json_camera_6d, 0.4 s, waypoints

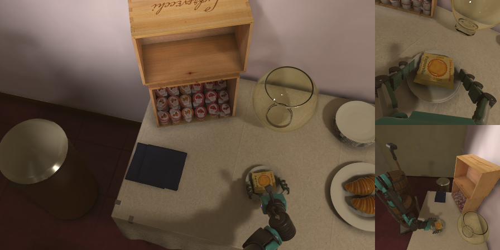R 296 218 1661, -8 -47 88, 99 -12 2, 110. Camera 2408, -3 -45 -89
{"arm": {"position": [0.296, 0.218, 1.661], "rotation": [-0.098, -0.876, -0.473, 0.992, -0.123, 0.022], "gripper": 0.110}}

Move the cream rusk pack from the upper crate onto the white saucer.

{"arm": {"position": [0.295, 0.215, 1.644], "rotation": [-0.100, -0.878, -0.469, 0.992, -0.124, 0.021], "gripper": 0.110}}
